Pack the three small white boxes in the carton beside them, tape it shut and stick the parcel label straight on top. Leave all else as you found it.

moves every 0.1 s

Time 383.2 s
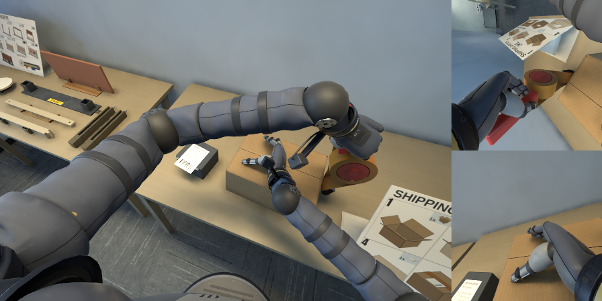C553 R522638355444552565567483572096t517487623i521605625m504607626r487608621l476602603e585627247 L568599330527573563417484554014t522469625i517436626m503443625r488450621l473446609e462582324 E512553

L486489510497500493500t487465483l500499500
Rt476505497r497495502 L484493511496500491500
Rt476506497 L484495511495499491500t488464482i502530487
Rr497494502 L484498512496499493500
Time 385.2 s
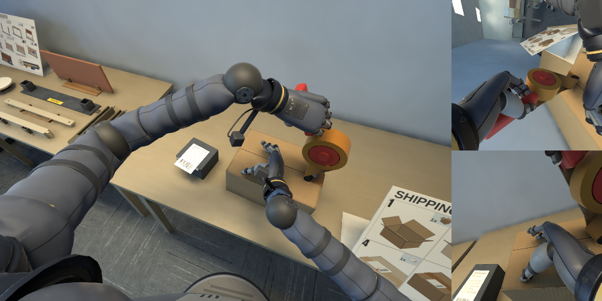C553 R516634343446553566569482571096t497493621i521605625m504607626r486604623l470592607e584629241 L547593339549571551421512560016t517471625i521437625m504442625r487448621l473446609e432589322 E512553

R479502457501504498500t507496501l502511496e483510469 L486508508
R483507466501503499500t515496502e486507473 L485509509500500503500
R491516480t515497502l500502499 L484509510
R497522493 L481509511
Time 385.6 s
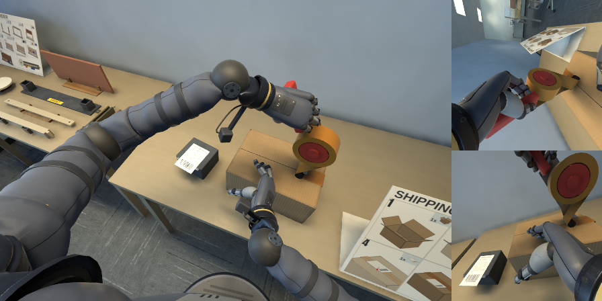C553 R510637328450553569571480567096t511488623i521605625m504607626r487606622l472603603e578632229 L541594342550571550421513560016t517471625i521437625m504442625r487448621l473446609e427589321 E512553

R500517500l500501499 L475509514501500503500
R500512501499500500500r499500500 L468510517
Rt501500500 L465510520500500503500
L464510521500500503500
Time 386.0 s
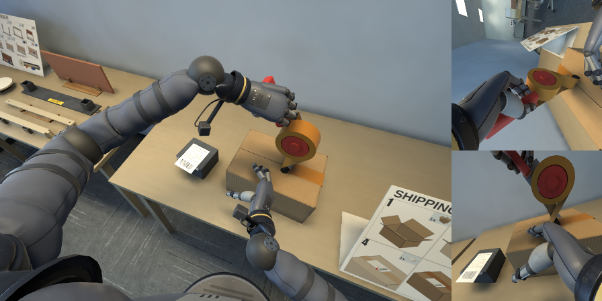C553 R510640328452552570571477567096t515488623i521605625m504607625r490608621l477605601e578633229 L529594348550570550421514560016t517471625i521437625m504442625r487448621l473446609e417589319 E512553

Rl494499501 L464510521500500503500
Rr496498500l493499501 L465510520
Rl492499501 L465510520501500503500
Rr495498501l491499501 L464510520
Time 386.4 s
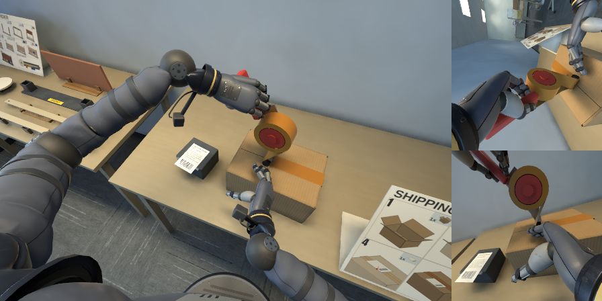C553 R510640328452553570571476567096t515488623i521605625m504607625r490608621l477605601e578633229 L514595356552570549421516560017t518471625i521437625m504442625r487448621l473446609e407589314 E512553

L464510520501500503500
Rr494497501l490499501 L464511520i498527489m500505499
Rr494497501l490499501 L464511521500500504500
Rr494497501l489499501 L466510520500500503500e485493493
